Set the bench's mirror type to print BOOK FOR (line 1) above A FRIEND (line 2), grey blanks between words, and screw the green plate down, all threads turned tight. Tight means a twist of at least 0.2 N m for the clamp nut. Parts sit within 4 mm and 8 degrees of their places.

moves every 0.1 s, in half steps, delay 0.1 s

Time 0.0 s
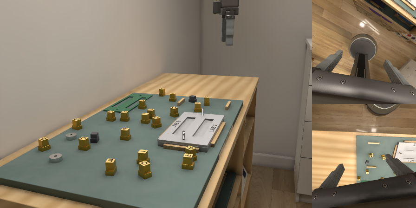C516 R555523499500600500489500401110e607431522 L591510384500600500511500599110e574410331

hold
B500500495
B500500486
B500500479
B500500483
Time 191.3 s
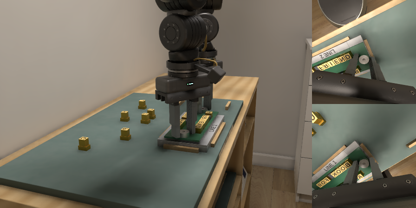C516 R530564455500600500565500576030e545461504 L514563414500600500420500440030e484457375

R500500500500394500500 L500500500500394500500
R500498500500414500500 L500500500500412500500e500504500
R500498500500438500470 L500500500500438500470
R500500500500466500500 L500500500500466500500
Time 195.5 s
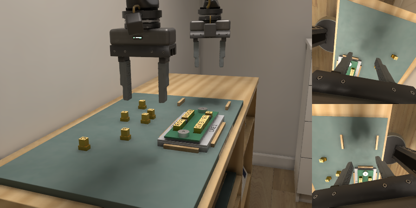C516 R539538483500600500599500487060e570446530 L494538396500600500406500534060e487436344

hold
hold
hold
hold
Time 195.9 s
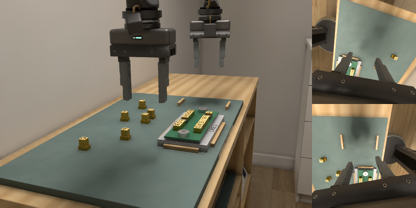C516 R539538483500600500599500487060e570446530 L494538396500600500406500534060e487436344

hold
hold
hold
hold
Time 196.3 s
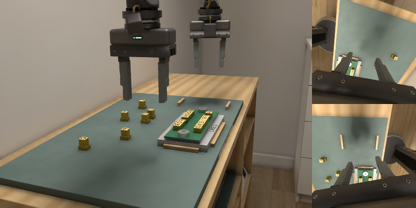C516 R539538483500600500599500487060e570446530 L494538396500600500406500534060e487436344

done
